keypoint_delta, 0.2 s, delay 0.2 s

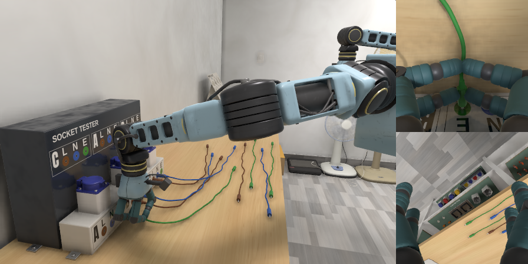R 560 147 1110, 0 100 0, -81 0 -59, 112, tips 19 -66 131, 19 66 131, -19 66 131, -19 -66 131. L -149 401 632, 0 100 -1, -26 0 -96, 0, tips 19 6 109, 19 -6 108, -19 -10 107, -19 10 107. Base. Camera 416, 0 26 97, 100 0 0

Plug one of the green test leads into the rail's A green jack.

R500500500500500500500500500 L491502502501500500501500500t500485485i500521477m500520480r500481480 B500500500
